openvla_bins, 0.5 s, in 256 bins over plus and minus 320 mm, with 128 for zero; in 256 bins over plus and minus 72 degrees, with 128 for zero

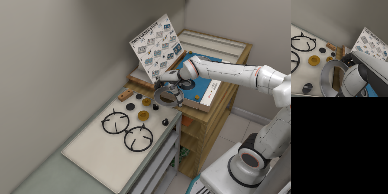R 124 -5 1145, 7 70 71, -62 -53 58, 136, tips 21 -21 171, 30 157 171, 6 159 171, -17 155 170, -40 151 143. Base. Camera 942, -8 -70 -71

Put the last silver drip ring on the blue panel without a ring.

157 99 149 127 119 118 255 128 128 128 128 128 128 128 128 128 128 128 128 128 128 128 128 128 128
